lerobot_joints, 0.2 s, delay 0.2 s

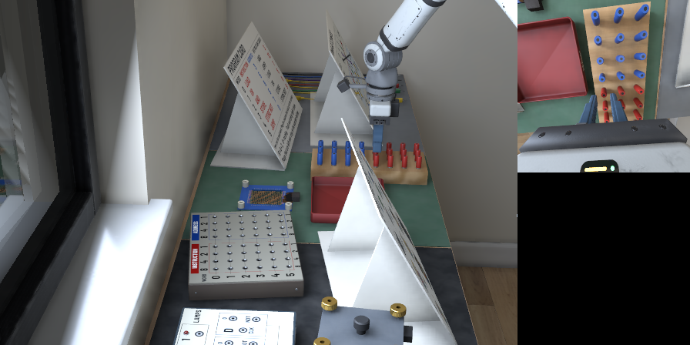R joints 55 46 97 0 37 -47, 389 -463 93, 0 0 -100, -12 -99 0, 24. Torso joints 512. Base. Camera 703 1344 880, -1 -90 -43, -100 2 0
{"j1.pos": 54.5, "j2.pos": 46.3, "j3.pos": 96.7, "j4.pos": -0.2, "j5.pos": 36.8, "j6.pos": -47.3, "grip.pos": 22, "t1.pos": 511.7, "forward.pos": 0.0, "left.pos": 0.0, "turn_left.pos": 0.0}

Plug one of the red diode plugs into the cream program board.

{"j1.pos": 54.5, "j2.pos": 49.9, "j3.pos": 96.4, "j4.pos": -0.2, "j5.pos": 33.5, "j6.pos": -47.3, "grip.pos": 22, "t1.pos": 511.8, "forward.pos": -0.1, "left.pos": 0.0, "turn_left.pos": 0.0}
